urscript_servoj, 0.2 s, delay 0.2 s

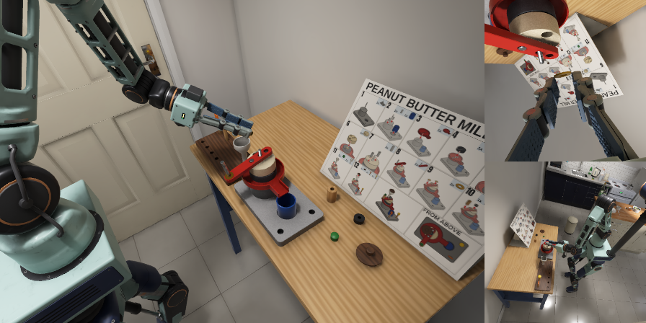R joints -24 30 14 130 -89 66 -24, 494 42 229, 61 -62 -50, 71 70 0, 22. Torso joints 410. Base. Camera 190 -466 640, 36 65 -67, 79 -59 -16
servoj([-0.4107, 0.5227, 0.2471, 2.2643, -1.5547, 1.1456, -0.4178])
rq_move(215)
set_torso([0.410])
set_base([0.000, 0.000, 0.0000])

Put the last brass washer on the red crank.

servoj([-0.3550, 0.5309, 0.1903, 2.3563, -1.7134, 1.0910, -0.3171])
rq_move(221)
set_base([0.000, 0.000, 0.0001])
